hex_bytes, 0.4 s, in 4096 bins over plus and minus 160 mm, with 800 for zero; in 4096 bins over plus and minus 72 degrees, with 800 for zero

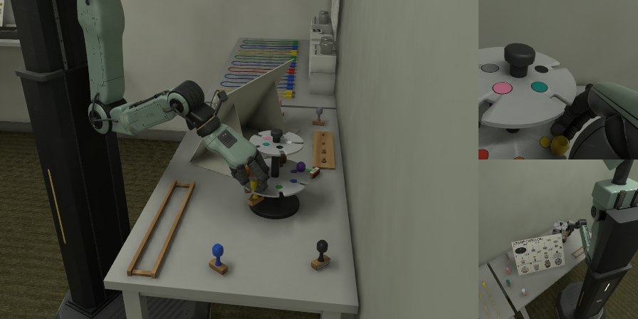R 24 616 1048, 24 94 25, 71 1 -71, 58, tips 19 20 149, 31 93 150, 8 101 150, -13 48 79. Base. Camera 728, 0 47 88, 100 0 0

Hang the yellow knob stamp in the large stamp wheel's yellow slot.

7D47F37368008008008568008008008008008008017B87FE800800800800800800
